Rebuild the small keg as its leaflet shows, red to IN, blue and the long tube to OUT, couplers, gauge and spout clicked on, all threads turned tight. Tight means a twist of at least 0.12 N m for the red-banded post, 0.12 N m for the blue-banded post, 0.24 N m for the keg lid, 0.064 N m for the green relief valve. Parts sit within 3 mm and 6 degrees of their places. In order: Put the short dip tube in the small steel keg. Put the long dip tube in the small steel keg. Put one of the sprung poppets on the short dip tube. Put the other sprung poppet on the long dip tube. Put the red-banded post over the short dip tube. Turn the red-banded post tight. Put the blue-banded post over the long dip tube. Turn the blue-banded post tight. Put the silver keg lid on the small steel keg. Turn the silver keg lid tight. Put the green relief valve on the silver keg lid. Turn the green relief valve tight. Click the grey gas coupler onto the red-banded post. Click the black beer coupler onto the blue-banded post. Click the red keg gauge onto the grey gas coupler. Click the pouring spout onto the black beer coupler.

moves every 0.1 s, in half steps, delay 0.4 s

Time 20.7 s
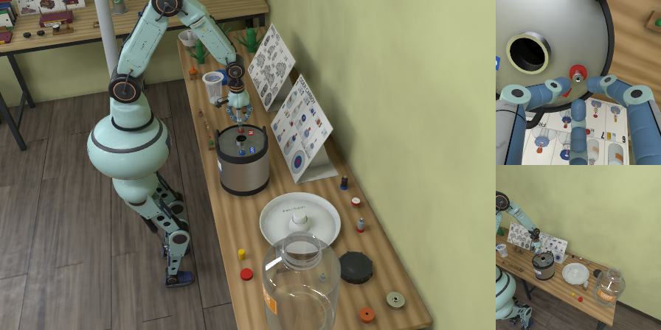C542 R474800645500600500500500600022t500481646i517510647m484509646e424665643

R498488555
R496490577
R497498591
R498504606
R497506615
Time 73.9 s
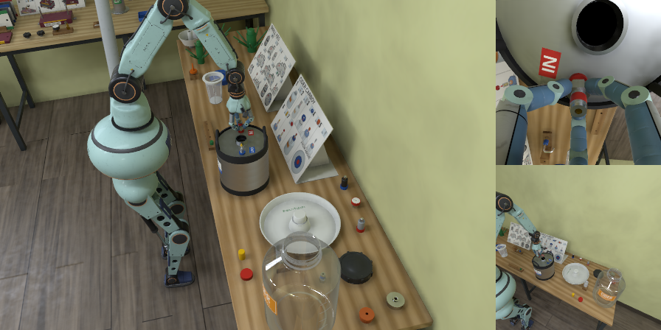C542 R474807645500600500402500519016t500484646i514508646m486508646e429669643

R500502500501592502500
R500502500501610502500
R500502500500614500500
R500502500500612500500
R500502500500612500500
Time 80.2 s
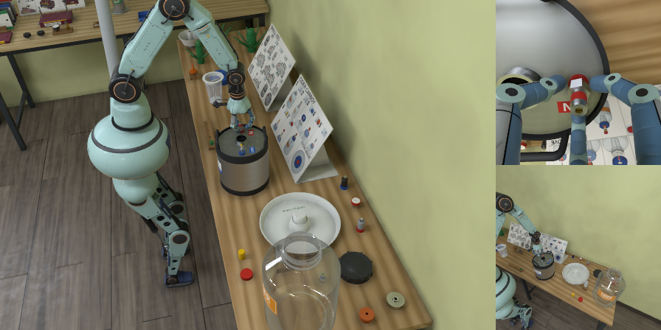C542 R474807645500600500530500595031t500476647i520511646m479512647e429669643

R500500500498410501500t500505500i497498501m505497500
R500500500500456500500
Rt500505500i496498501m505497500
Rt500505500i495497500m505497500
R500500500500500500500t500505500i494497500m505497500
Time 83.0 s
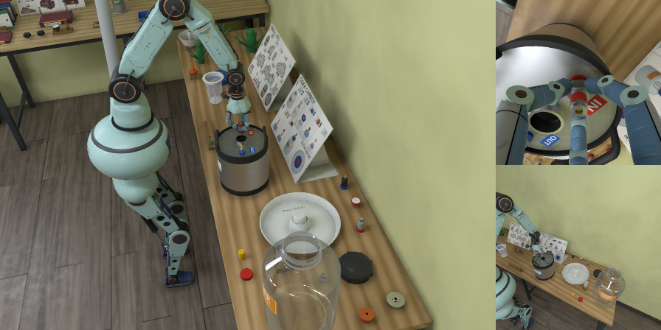C542 R474807645500600500600500491016t500484646i515507647m486508647e429670643

R502500499500616500500
R502500499502618499500i479492489
R500500500502616499500
R500500500500614500500
R502500499500616500500
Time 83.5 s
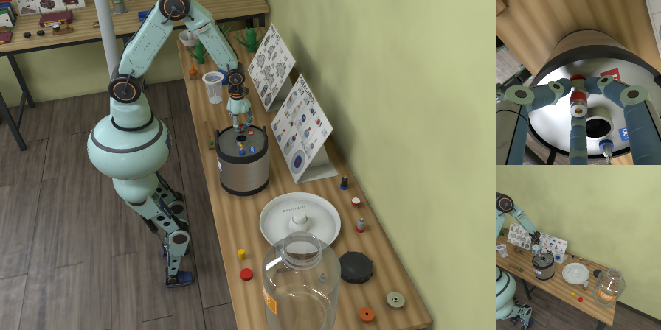C542 R474807645500600500538500407016t500484646i515507646m486508647e429670643

R502500499500618500500
R499500498500616500500
R500500500500616500500
R500500500500608500500
R499500498500566500500
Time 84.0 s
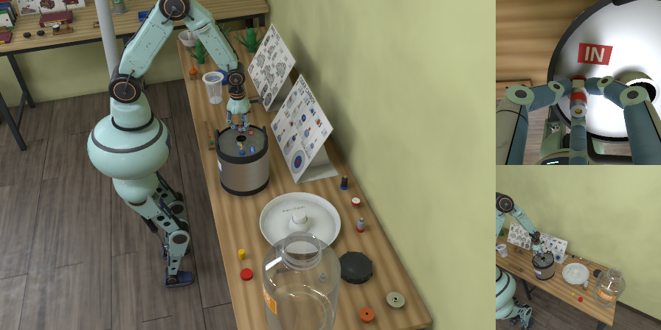C542 R474807645500600500436500424016t500484646i514508647m486508647e429670643

R500500500500524500500
hold
hold
Rt500511495i485493492m515491492
Rt500504499i495497498m505497498
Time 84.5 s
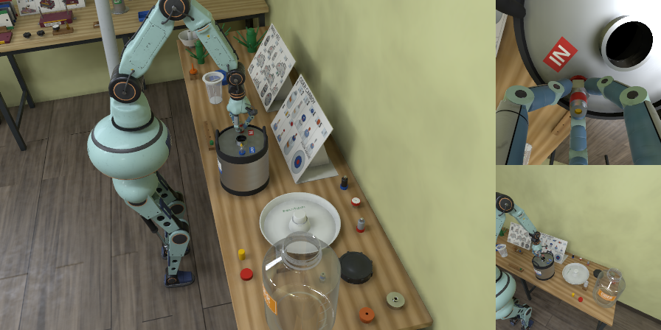C542 R474808645500600500403500476016t500484646i514508647m486508647e429670643

Rt500499500i501501500m499501500
Rt500497500i503502500m497502500
Rt500495500i504503500m496502500
R499500498t500493499i506504499m494503499
Rt500495500i504503500m496503500
Rm497502500
R501500502500492500500i501500500m499501500
R501500502500452500500
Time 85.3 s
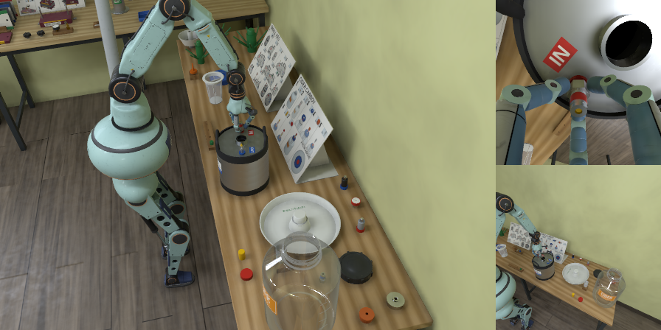C542 R474807645500600500403500476029t500477646i519511647m481511647e429670643

R500500500500410500500
R500500500500388500500
R500500500500384500500
R500500500500384500500
R500500500500384500500
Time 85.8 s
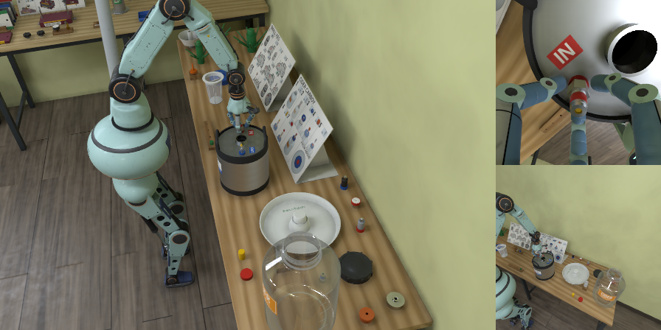C542 R474807645500600500424500435032t500476647i521512647m479512647e429670643

R500500500500384500500
R500500500500382500500
R500500500500384500500
R500500500500384500500
R500500500500386500500
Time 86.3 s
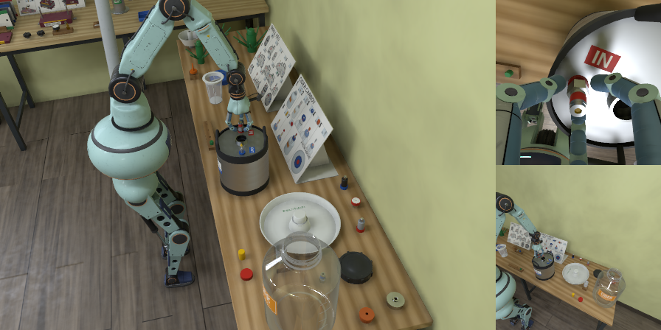C542 R474807645500600500522500402032t500476647i521512647m479512647e429670643

R500500500500384500500
R500500500500384500500
R500500500500384500500
R500500500499384498500
R500500500499382498500
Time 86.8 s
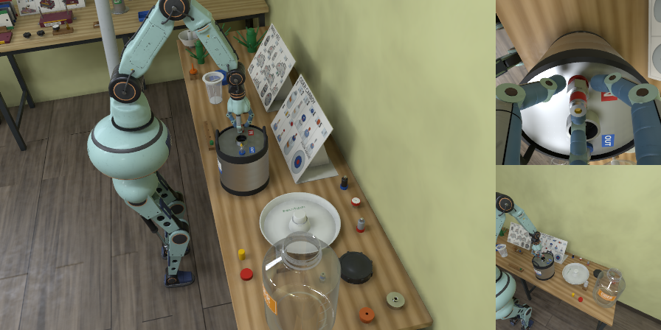C542 R474807645500600500597500475032t500476647i521512647m479512647e429670643

R500500500498386501500
R502500499498386501500
R500500500500386500500
R500500500500384500500
R500500500500386500500
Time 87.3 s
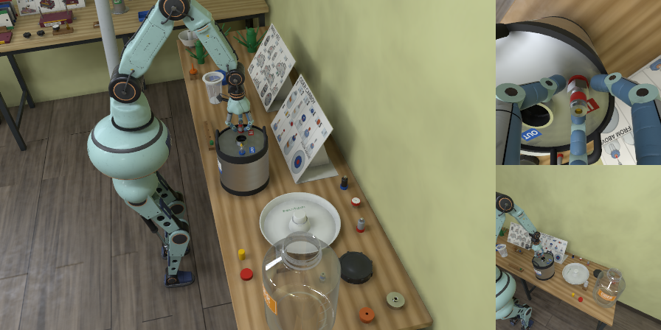C542 R474807645500600500574500567032t500476647i521512647m479512647e429670643

R500500500498386501500
R500500500497384499500
R500500500499394498500t500505500i496498500m504497500
R500500500500432500500
R500500500500474500500t500505500i496498500m504498500
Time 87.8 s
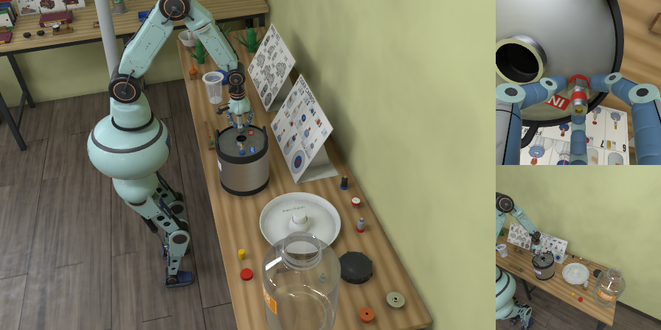C542 R474807645500600500475500597032t500476647i521512647m479512647e429670643

Rt500505500i496498500m505498500
Rt500505500i496498500m504498500
Rt500505500i496498500m504497500
Rt500501499i498499499m502499499
Rt500506496i491495495m508495495
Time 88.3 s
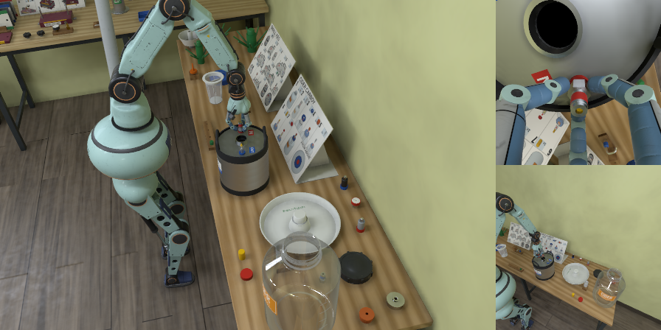C542 R474807645500600500430500572021t500482647i517509647m484510647e429670643

Rt500512494i485491491m515491491
Rt500516492i481489488m519489488
Rt500515493
Ri482490489
hold
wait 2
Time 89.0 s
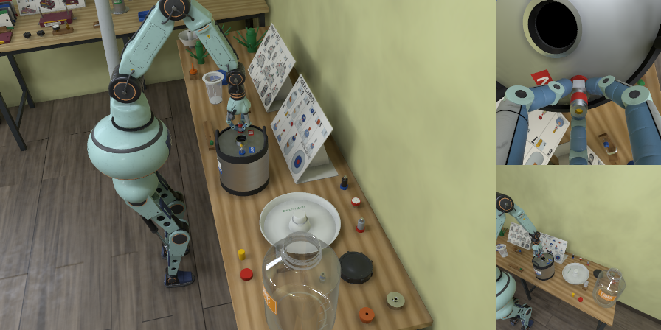C542 R474808645500600500431500572016t500485646i514508646m486508646e429670643

hold
R498498501
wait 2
R498498501500548500500
R498498501501598502500
R500498500503616501500
R500498500500616500500
R498498501500614500500
R498498501500614500500
R500498500502616499500
R501498502502618499500
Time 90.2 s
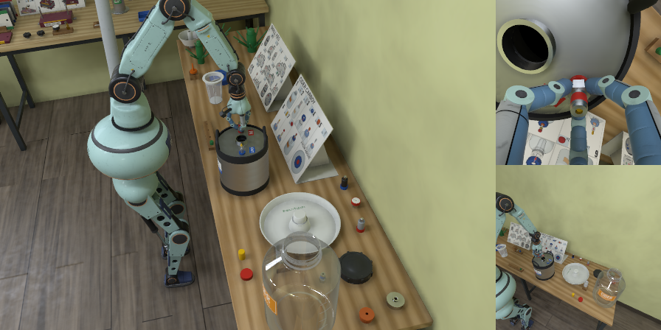C542 R474808645500600500503500600016t500485646i515508646m486509646e429670643

R501498502500614500500
R501498502500616500500
R501498502502616499500
R500498500502618499500
R500498500502616499500
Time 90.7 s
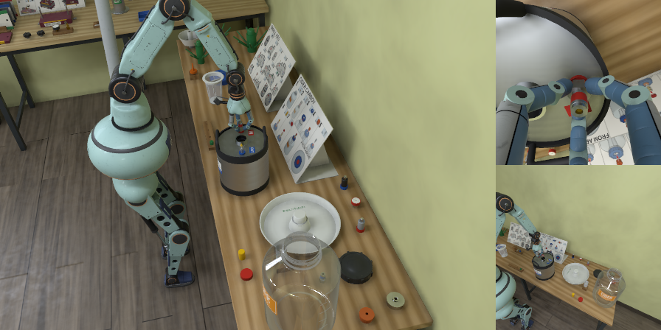C542 R474808645500600500590500544016t500484646i515508646m486508646e429670643

R502498499500616500500
R502498499500616500500
R500498500502616499500
R500498500502616499500
R502498499500616500500
